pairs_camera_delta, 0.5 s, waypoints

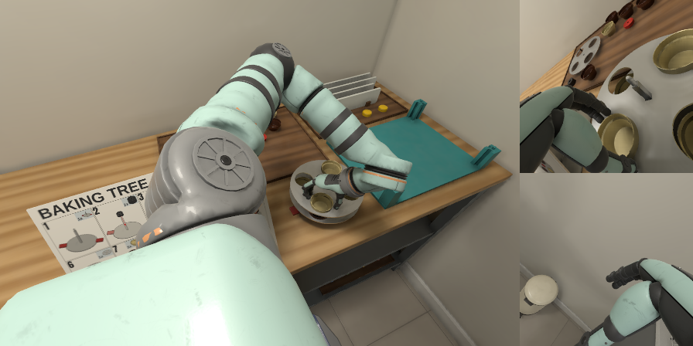R 580 459 -119, 3 65 76, 92 -31 23, 81, tips 13 -10 103, 18 89 104, 3 90 105. L 162 69 629, 2 66 75, 84 39 -37, 60, tips 13 -2 105, 18 -74 106, 4 -74 106. Base. Head 67 48. Camera 610, -3 -66 -75

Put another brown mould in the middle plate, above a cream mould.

R: position x=+0 y=+0 z=+0 | L: position x=-2 y=-11 z=-9 rotation rx=+0.0 ry=-0.4 rz=-0.3 grip=+7 thumb thumb_x=+0 thumb_y=+3 thumb_z=+0 index index_x=+0 index_y=-5 index_z=+0 middle middle_x=+0 middle_y=-6 middle_z=+0
